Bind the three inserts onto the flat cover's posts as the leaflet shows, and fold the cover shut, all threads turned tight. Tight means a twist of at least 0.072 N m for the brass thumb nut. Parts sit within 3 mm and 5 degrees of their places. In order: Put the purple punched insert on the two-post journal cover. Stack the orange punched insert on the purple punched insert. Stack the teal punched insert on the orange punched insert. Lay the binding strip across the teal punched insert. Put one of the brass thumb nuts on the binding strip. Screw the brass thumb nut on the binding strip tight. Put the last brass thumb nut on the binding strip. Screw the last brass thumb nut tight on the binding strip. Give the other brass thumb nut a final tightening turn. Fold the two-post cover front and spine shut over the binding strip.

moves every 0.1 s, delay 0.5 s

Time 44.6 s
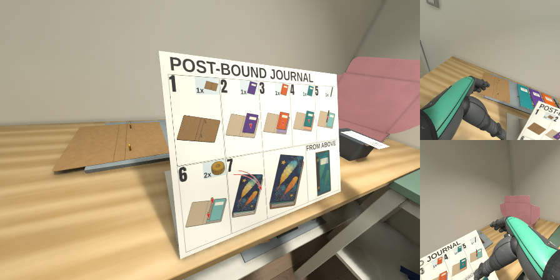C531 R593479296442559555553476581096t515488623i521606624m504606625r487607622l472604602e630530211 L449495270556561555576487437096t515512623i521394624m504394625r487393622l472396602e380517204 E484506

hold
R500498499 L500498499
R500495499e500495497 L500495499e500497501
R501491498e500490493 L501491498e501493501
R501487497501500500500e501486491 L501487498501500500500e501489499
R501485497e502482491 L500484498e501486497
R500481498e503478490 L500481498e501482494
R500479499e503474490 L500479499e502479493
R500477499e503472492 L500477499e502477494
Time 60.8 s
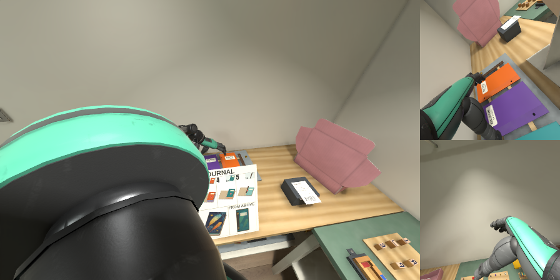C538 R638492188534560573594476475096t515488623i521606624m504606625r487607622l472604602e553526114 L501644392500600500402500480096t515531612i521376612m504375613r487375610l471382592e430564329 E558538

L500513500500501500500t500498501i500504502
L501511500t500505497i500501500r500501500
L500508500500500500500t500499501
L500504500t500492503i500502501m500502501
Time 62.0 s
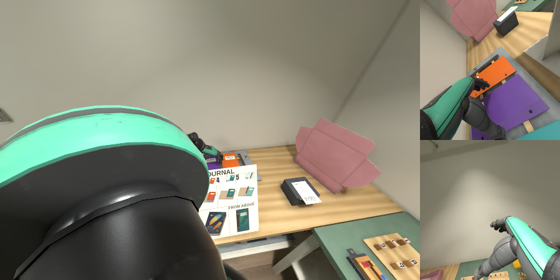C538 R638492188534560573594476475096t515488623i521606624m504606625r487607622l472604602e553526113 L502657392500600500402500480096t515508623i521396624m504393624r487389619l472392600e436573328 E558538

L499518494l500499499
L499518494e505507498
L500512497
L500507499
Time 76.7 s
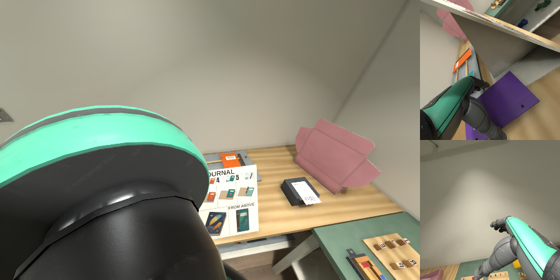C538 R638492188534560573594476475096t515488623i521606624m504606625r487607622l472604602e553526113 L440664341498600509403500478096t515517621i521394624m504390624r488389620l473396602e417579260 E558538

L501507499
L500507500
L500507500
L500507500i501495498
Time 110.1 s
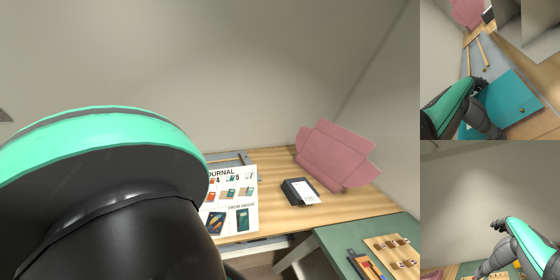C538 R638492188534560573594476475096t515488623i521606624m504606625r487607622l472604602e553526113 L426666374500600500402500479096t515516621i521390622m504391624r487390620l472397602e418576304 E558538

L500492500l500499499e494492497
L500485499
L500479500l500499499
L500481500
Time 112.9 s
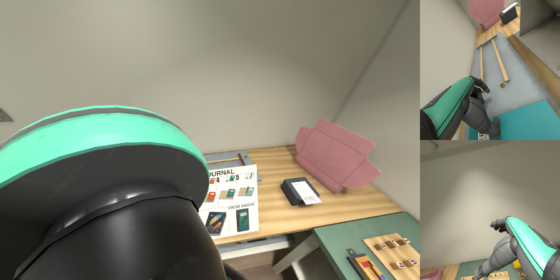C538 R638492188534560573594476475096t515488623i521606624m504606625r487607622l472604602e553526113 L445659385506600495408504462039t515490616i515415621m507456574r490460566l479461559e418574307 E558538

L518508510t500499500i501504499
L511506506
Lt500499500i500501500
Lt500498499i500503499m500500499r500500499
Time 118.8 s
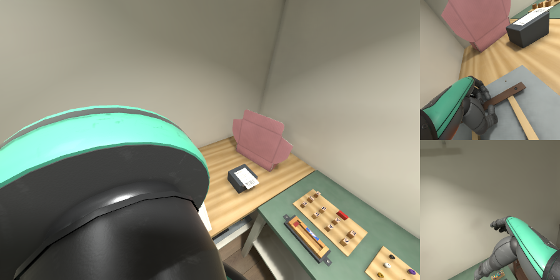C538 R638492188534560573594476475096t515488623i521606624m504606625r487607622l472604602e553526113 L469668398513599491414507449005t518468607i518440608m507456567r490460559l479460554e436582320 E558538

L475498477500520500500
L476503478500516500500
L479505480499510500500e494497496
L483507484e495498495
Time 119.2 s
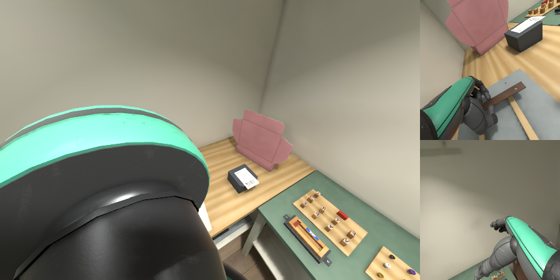C538 R638492188534560573594476475096t515488623i521606624m504606625r487607622l472604602e553526114 L464660394512599491411507455005t518468607i518440608m507456565r490459558l478459552e428578316 E558538

L487507488e496500495
L493504493
hold
L500500500
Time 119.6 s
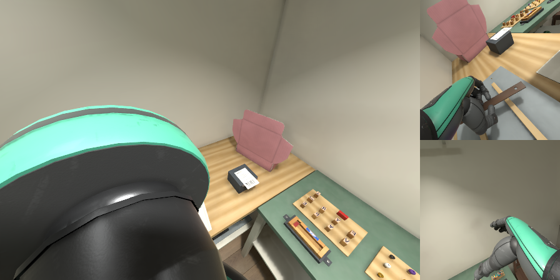C538 R638492188534560573594476475096t515488623i521606624m504606625r487607622l472604602e553526113 L454660384510599488403507476005t518468607i518441608m507456565r490459557l478459552e425576314 E558538

hold
hold
B493501506
B482504517
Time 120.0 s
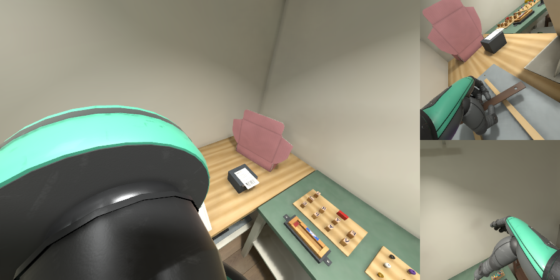C538 R638492188534560573594476475096t515488623i521606624m504606625r487607622l472604602e553526114 L451662381510599488403507477005t518468607i518441608m507456565r490459557l478459552e424576313 E558538

B469506529
B458507538
B448508546
L496499498501500499500 B442510552
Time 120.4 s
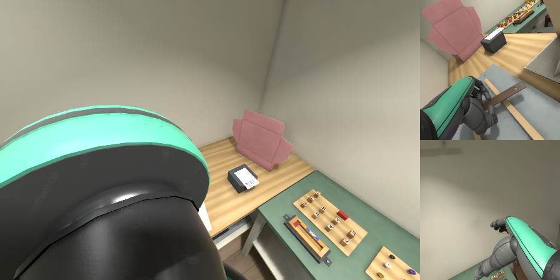C538 R638492188534560572594476475096t515488623i521606624m504606625r487607622l472604602e552526113 L450662381509599488403506477005t518468607i518441608m507456565r490459557l478459552e423576312 E558538

B439510555
B440509555
B444509551
B451508545
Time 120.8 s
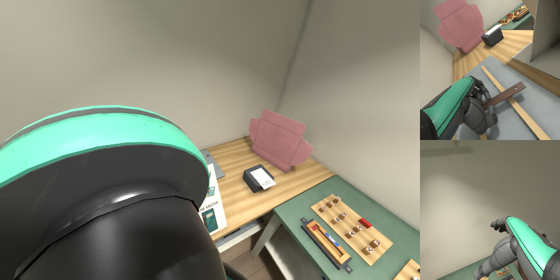C538 R638492188534560572594476475096t515488623i521606624m504606625r487607622l472604602e553526113 L450662380509599487403506477005t518468607i518441608m507456565r490459557l478459552e427576314 E558538

B460507536
B472505526
B485503514
hold
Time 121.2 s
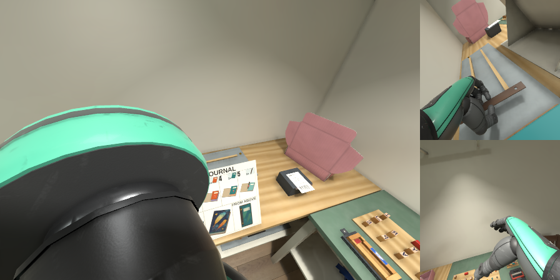C538 R638492188535560573594476475096t515488623i521606624m504606625r487607622l472604602e554526113 L451662381510599488403507477005t518468607i518441608m507456565r490459557l478459552e429576315 E558538

hold
hold
L500500500
hold
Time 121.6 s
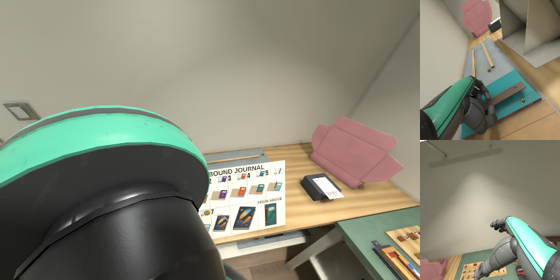C538 R638491188535559573594476475096t515488623i521606624m504606625r487607622l472604602e555526114 L451662381511599488403508477005t518468607i518441608m507456565r490459557l478459552e427577314 E558538

hold
hold
hold
hold
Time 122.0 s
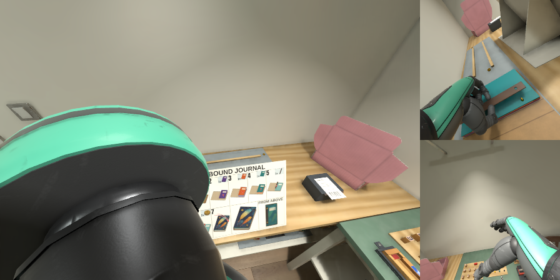C538 R638492188534560573594476475096t515488623i521606624m504606625r487607622l472604602e552526113 L450662381510599488403507477005t518468607i518441608m507456565r490459557l478459552e423576312 E558538

hold
L497501499500500502500
L494502499499501505500
L494503499499501506500
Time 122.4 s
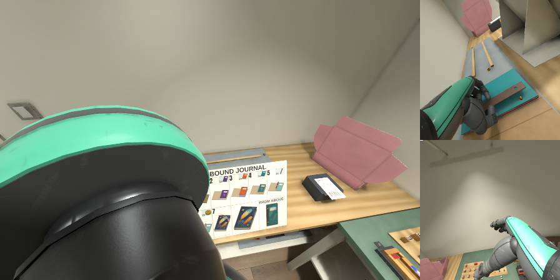C538 R638492188534560573594476475096t515488623i521606624m504606625r487607622l472604602e553526114 L451662381510599488403507477005t518468607i518441608m507456565r490459557l478459552e424577313 E558538

L495503500499501506500
L496503500499501505500
L497503500499500504500
L498503499
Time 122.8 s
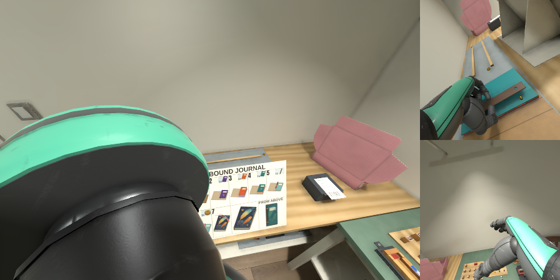C538 R638492188534560573594476475096t515488623i521606624m504606625r487607622l472604602e553526113 L450663381508599488403505477005t518468607i518441608m507456565r490459557l478459552e424576312 E558538

L499503499
L499503500
L500504501
L500504500
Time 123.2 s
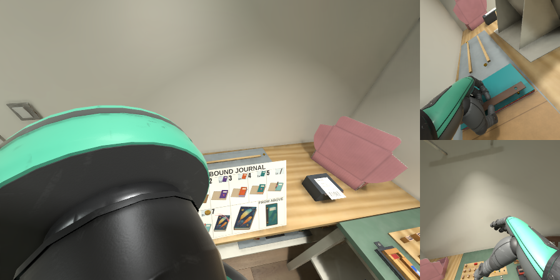C538 R638492188534560573594476475096t515488623i521606624m504606625r487607622l472604602e553526113 L447664380499599486402496478005t518468607i518441608m507456565r490459557l478459552e423575314 E558538

L500504500
hold
L501501500t499497497r500499500
hold
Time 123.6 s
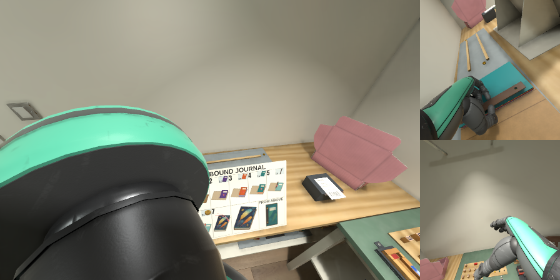C538 R638492188534560573594476475096t515488623i521606624m504606625r487607622l472604602e553526113 L447666380499599486402496478005t518468607i518441608m507456565r490459557l478459552e424575314 E558538

L500500500
hold
hold
hold
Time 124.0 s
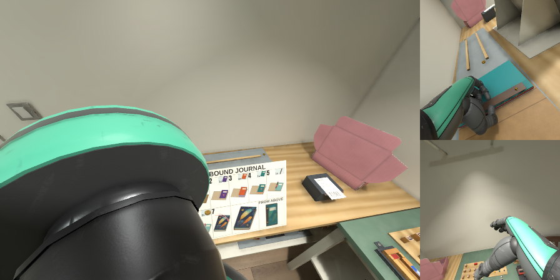C538 R638492188534560573594476475096t515488623i521606624m504606625r487607622l472604602e553526113 L447667380499599486402495478005t518468607i518441608m507456565r490458557l478459552e425576315 E558538

Lt499498499i500502499
Lt499500500i500501500
Lt500501500i500499500
Lt500502500i500498500
Lt500503501i500497500
Lt500503500i500497500
Li499496500m500500504r500501502l500501502
Lt500500499m500500506r500502503l500500503
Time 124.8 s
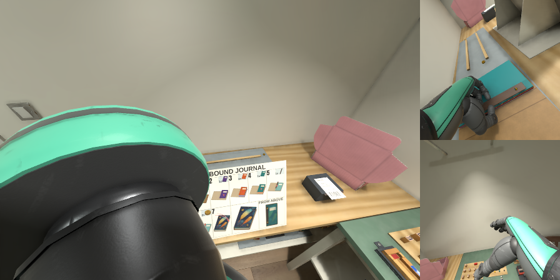C538 R638492188534560573594476475096t515488623i521606624m504606625r487607622l472604602e553526114 L447667380499599486403496478005t517468607i518441608m507456565r490458557l478459552e425576315 E558538

Lm500500506r500501506l501502505
Lm500500505r500501505l500500503
L503493502m500500504r500500504
L507481504l500500502
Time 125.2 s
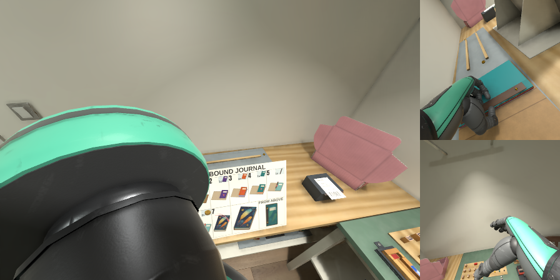C538 R638492188534560573594476475096t515488623i521606624m504606625r487607622l472604602e553526113 L447667380499599486402496478010t517472608i518437608m507456565r490458557l478459552e425576315 E558538

L515477510500495499500t500502500i500498500r500500502
L525483516501485498500
L534491522502475498500e496498497
L541497527502467498500l501501501e499498500
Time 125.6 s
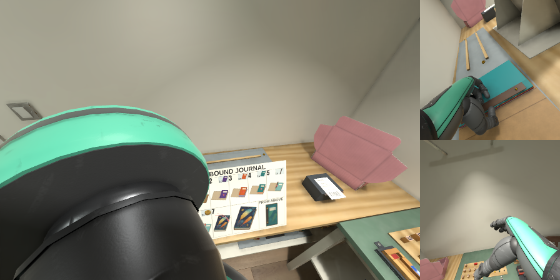C538 R638492188534560573594476475096t515488623i521606624m504606625r487607622l472604602e553526113 L447667380499599486402496478011t517471607i517435608m507456571r490460563l478460556e425576315 E558538

L544499529502466498500e502497506
L541499527502468497500e504493512
L538499525503471497500e506487519
L534499521503474498500e508487520
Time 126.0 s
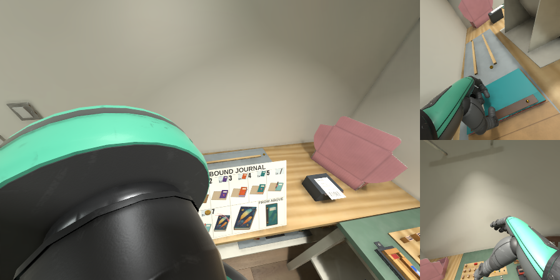C538 R638492188534560573594476475096t515488623i521606624m504606625r487607622l472604602e553526114 L455659386502599487407497464013t518473607i517433608m507456574r490460566l478460558e422573313 E558538

L530499518502477498500e511497515
L528499516502479498500e514513505
L527499517503479498500
L527502517502476498500
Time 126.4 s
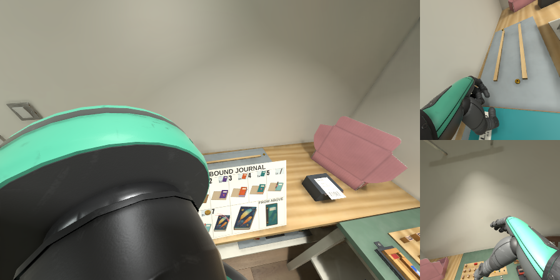C538 R638492188534560573594476475096t515488623i521606624m504606625r487607622l472604602e553526113 L473659397510599492433500426013t518473607i517433608m507456574r490460566l479461559e424570319 E558538

L526505517502479498500
L526508517501488499500
L522512514
L517512511
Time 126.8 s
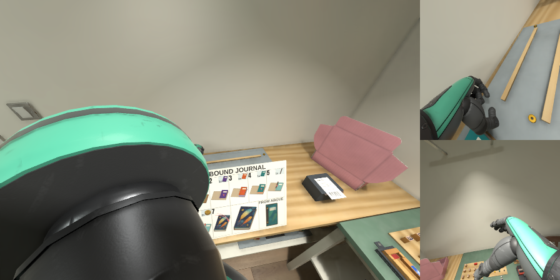C538 R638492188534560573594476475096t515488623i521606624m504606625r487607622l472604602e553526113 L486659405513599499461504408013t518473607i517433608m507456574r490460566l479461559e430574321 E558538

L511510507
hold
hold
hold
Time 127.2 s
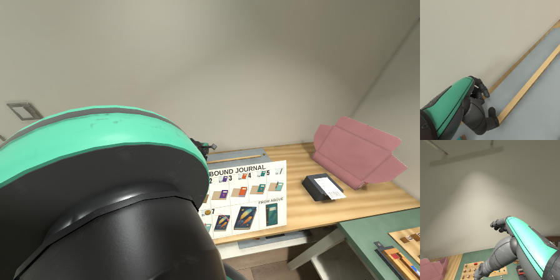C538 R638492188534560573594476475096t515488623i521606624m504606625r487607622l472604602e553526114 L497661413516599504483507402013t518473607i517433608m507456574r490460566l479461559e443586321 E558538

hold
hold
hold
Le497493506
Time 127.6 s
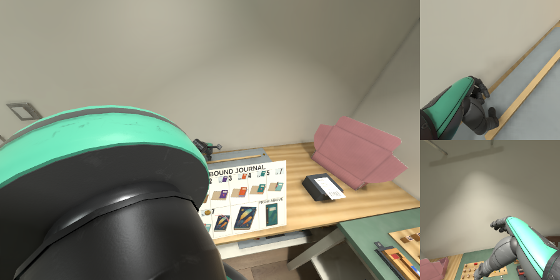C538 R638492188534560573594476475096t515488623i521606624m504606625r487607622l472604602e553526113 L501664415515599504483507402013t518473607i517433608m507456574r490460566l479461559e448587322 E558538

L500500500e494486511
Le493483514
Le494482514
Le496482514
Le498485511
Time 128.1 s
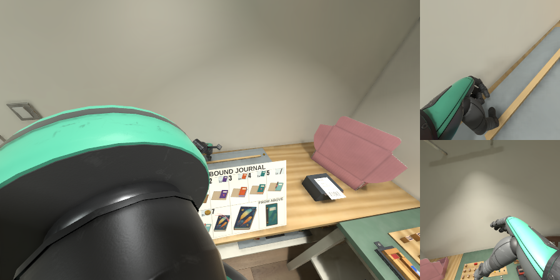C538 R638492188534560573594476475096t515488623i521606624m504606625r487607622l472604602e553526113 L501664415515599504484507402013t518473607i517433608m507456574r490460566l479461559e447586323 E558538

L500499500500500500500
hold
hold
hold
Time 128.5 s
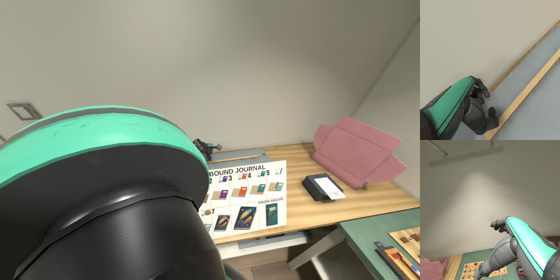C538 R638492188534560573594476475096t515488623i521606624m504606625r487607622l472604602e553526113 L501665415515599504484507402013t518473607i517433608m507456574r490460566l479461559e445579329 E558538

B503499499
B509497497
B516495495
B522492494
B528490492
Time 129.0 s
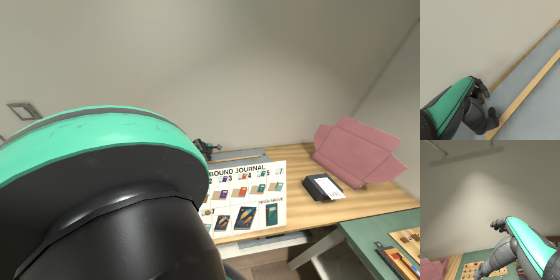C538 R638492188534560573594476475096t515488623i521606624m504606625r487607622l472604602e553526113 L501665415515599504484507402013t518473607i517433608m507456574r490460566l479461559e445577330 E558538

B534488490
B538487488
B541485488
B544485487
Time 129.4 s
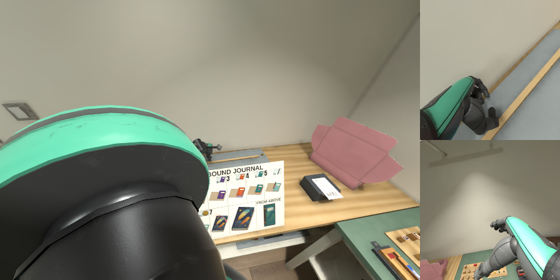C538 R638492188535559573594476475096t515488623i521606624m504606625r487607622l472604602e555526114 L501664415516599504484507402013t518473607i517433608m507456574r490460566l479461559e448577331 E558538

B546484486
B546484486
B545484487
B543485487
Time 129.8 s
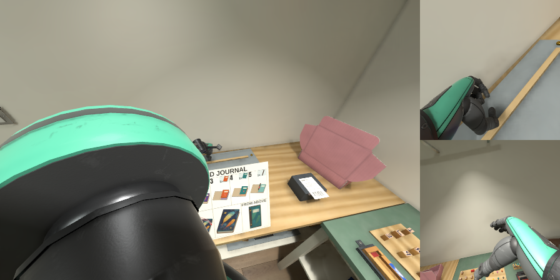C538 R638492188534560573594476475096t515488623i521606624m504606625r487607622l472604602e555526114 L501665415515599504484507402013t518473607i517433608m507456574r490460566l479461559e448577331 E558538

B540486488
L499499500 B536487489
B531489491
B525491493
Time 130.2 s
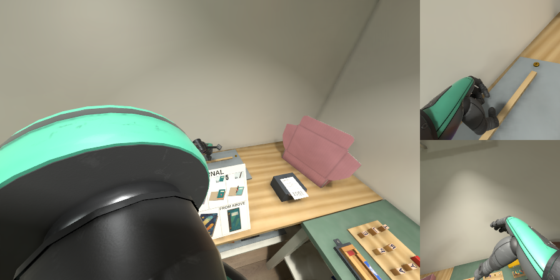C538 R638492188534560573594476475096t515488623i521606624m504606625r487607622l472604602e554526114 L501665415515599504484507402013t518473607i517433608m507456574r490460566l479461559e448577331 E558538

B519493494
B513496496
hold
hold
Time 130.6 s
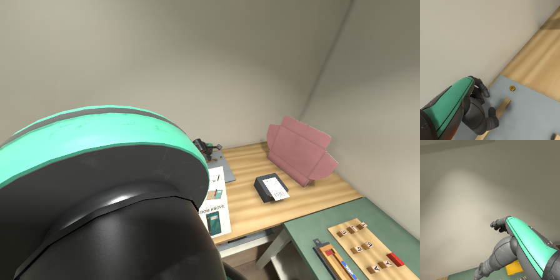C538 R638492188534560573594476475096t515488623i521606624m504606625r487607622l472604602e553526113 L501665415515599504484507402013t518473607i517433608m507456574r490460566l479461559e446577330 E558538

hold
hold
hold
hold
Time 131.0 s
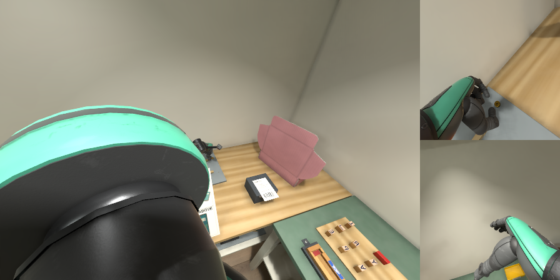C538 R638493188534560573594476475096t515488623i521606624m504606625r487607622l472604602e552526113 L501664415515599504484507402013t518473607i517433608m507456574r490460566l479461559e444577330 E558538

hold
hold
hold
hold
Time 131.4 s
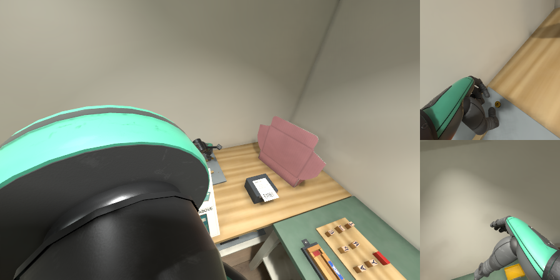C538 R638492188534560573594476475096t515488623i521606624m504606625r487607622l472604602e553526114 L501665415515599504484507402013t518473607i517433608m507456574r490460566l479461559e446577330 E558538

hold
L503507500
L505513501500499500500
L505513501
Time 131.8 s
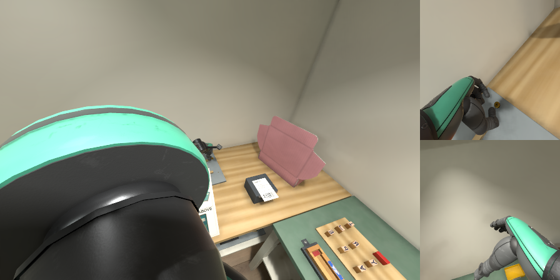C538 R638492188534560573594476475096t515488623i521606624m504606625r487607622l472604602e553526113 L501665415515599504484507402013t518473607i517433608m507456574r490460566l479461559e445577330 E558538

L503510500
L501509499
L500507500
L500504500
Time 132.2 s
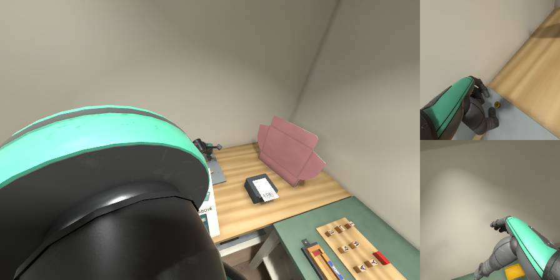C538 R638492188534560573594476475096t515488623i521606624m504606625r487607622l472604602e553526113 L502667415515599504484507402013t518473607i517433608m507456574r490460566l479461559e448579330 E558538

hold
Lt500501500
hold
hold
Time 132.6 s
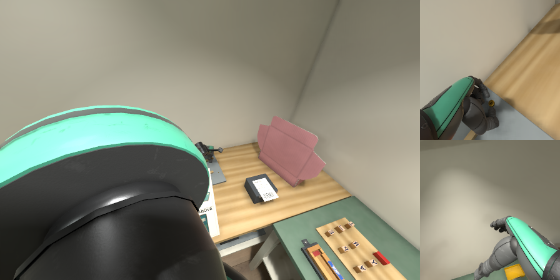C538 R638492188534560573594476475096t515488623i521606624m504606625r487607622l472604602e553526113 L503670415515599504484507401013t518473607i517433608m507456574r490460566l479461559e450581329 E558538

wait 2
Lt500502501
Lt500499501i500503500
Lt500496501i500505500
Li500505500
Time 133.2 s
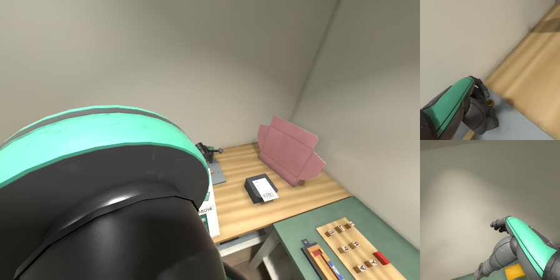C538 R638492188534560573594476475096t515488623i521606624m504606625r487607622l472604602e553526114 L503671416515599504484507401013t517473606i517433608m507456574r490460566l479461559e451582329 E558538

Li501505499
Lt501497500i501505500
Lt501497500i501505500
Lt500497500i500502500
Lt500496500i500499500
L500500500t500496500
Lt500496500
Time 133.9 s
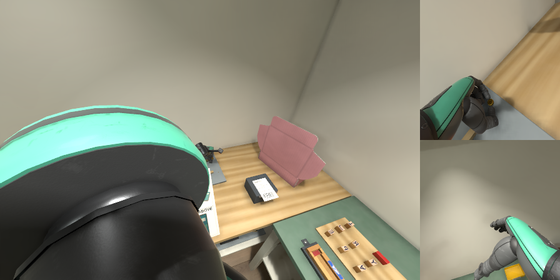C538 R638492188534560573594476475096t515488623i521606624m504606625r487607622l472604602e553526114 L503671416515599504484507401008t517471607i518438608m507456574r490460566l479461559e451582330 E558538

L500501501t500500499i500503499
L500501501t500499498i501506497m500500497r500500497l500500498
hold
Lt500497499m500500497r500500497l501500497
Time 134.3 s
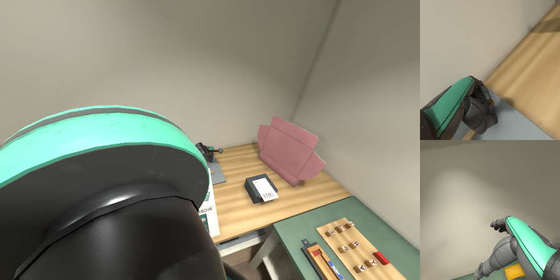C538 R638492188534560573594476475096t515488623i521606624m504606625r487607622l472604602e553526114 L503671416515599504484507401004t518467607i518440608m507456574r490460566l479461559e451582329 E558538

Li500504499m500500497r500500497
L500501500m500500497r500500497l501499498
Lm500500497l500500498
Lm500500497r500500497l500500498
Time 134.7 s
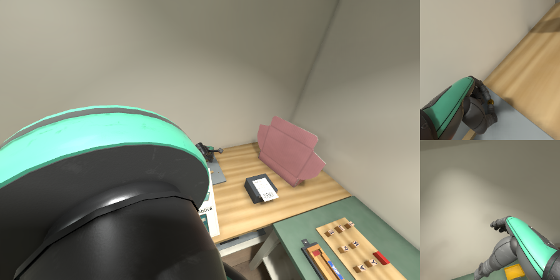C538 R638492188534560573594476475096t515488623i521606624m504606625r487607622l472604602e553526113 L503671416515599504484507401003t518467606i518441608m507456573r490460565l479461559e451582329 E558538

hold
Lm500500497r500499498l500499498
hold
hold
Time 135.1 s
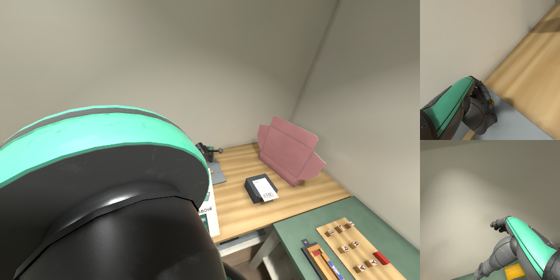C538 R638492188534560573594476475096t515488623i521606624m504606625r487607622l472604602e553526114 L503671416515599505484507401003t518467606i518442608m507456568r490460560l479461554e451582329 E558538

L500497500m500499499r500499499l500499499
L500493500
L500487500
L501483499m500500501r500499500l500500501
L506477498t500498499i500503499m500501502r500499501
L512475495m500501503r500500502l501501502
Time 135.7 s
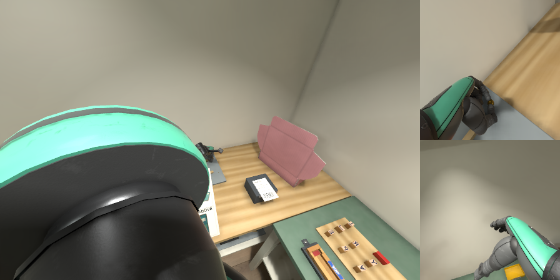C538 R638492188534560573594476475096t515488623i521606624m504606625r487607622l472604602e553526113 L503671416515599504484507401003t518467606i518442608m507456565r490459558l479460552e451582329 E558538

L520482493
L525493490
L525498491
L518500493
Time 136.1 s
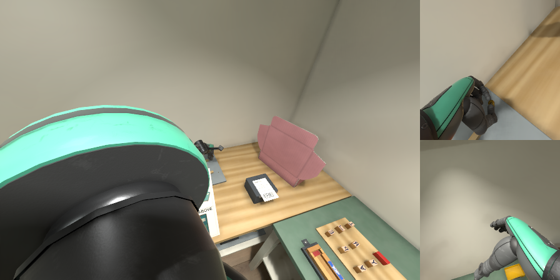C538 R638492188534560573594476475096t515488623i521606624m504606625r487607622l472604602e553526113 L504664415515599505485507401003t518467607i518442608m507456565r490458558l478459553e446579330 E558538

L510500497
hold
hold
hold
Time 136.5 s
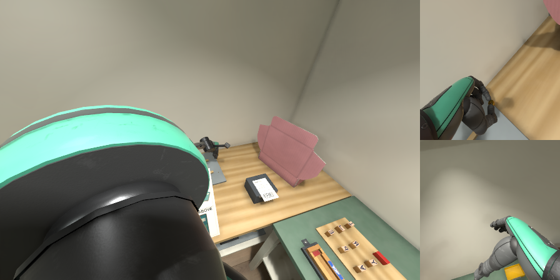C538 R638492188534560573594476475096t515488623i521606624m504606625r487607622l472604602e553526113 L513659412515599505485507401002t518467607i518442608m507456567r490459560l479460554e447580329 E558538

hold
B496501501
B490503504
L499499499 B482506506
